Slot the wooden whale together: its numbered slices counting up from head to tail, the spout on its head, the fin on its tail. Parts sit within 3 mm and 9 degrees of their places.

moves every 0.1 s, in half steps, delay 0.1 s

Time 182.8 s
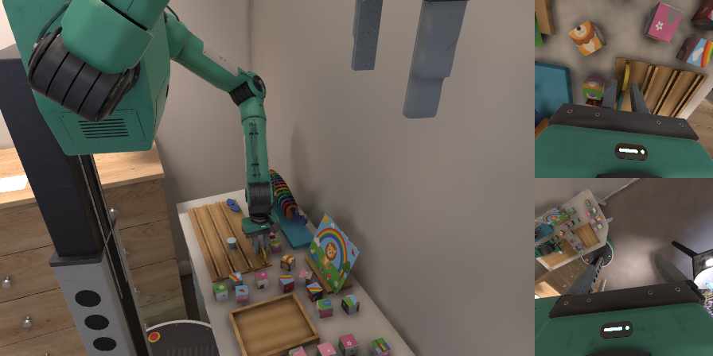C531 R524522330500600500511500401110e490461417 L491710489500600499407500464025e481599564

L499498501500500500475
hold
hold
hold
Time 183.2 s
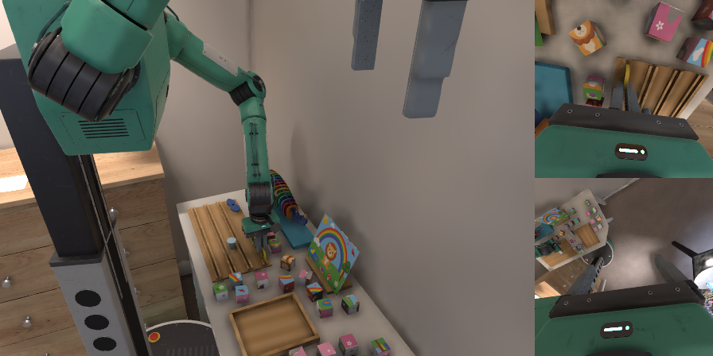C531 R524522330500600500511500401110e490461417 L491710489500600499407500464005e481599564

L497496500
L499486499
L499474499500498500500
L499466501500488500500e506484514
L499462504500478500500e502484518
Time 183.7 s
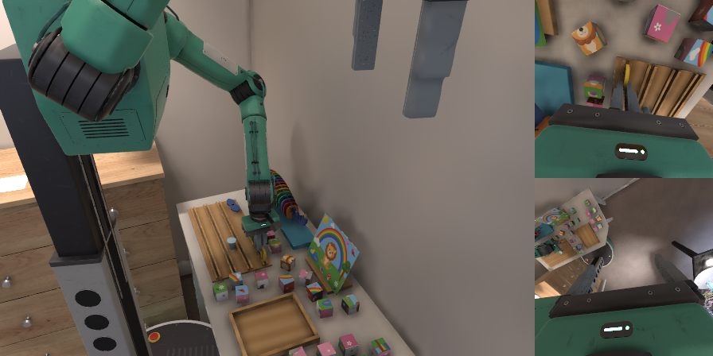C531 R524522330500600500511500401110e490461417 L492707489500600499407500463005e481598565

L503458508500470500500
L507454510500464500500
L509454514500462500500
L510456518500462500500
